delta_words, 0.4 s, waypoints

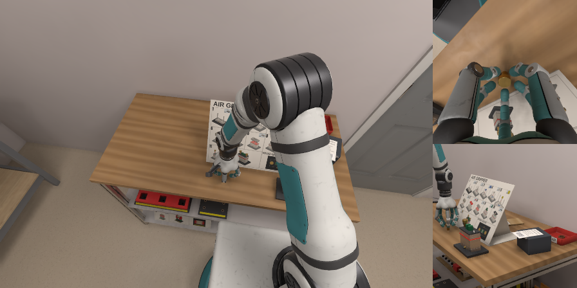R 43 830 421, 0 100 0, 16 0 99, 38, tips 0 -27 147, 26 -8 146, 16 22 147, -16 22 146, -25 -8 146. Base. Camera 867, 0 82 57, 100 0 0

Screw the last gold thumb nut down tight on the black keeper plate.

R left 1 tipaway 0 close 4t500503500i497501500m497497500r501498500l502501500 B500500500
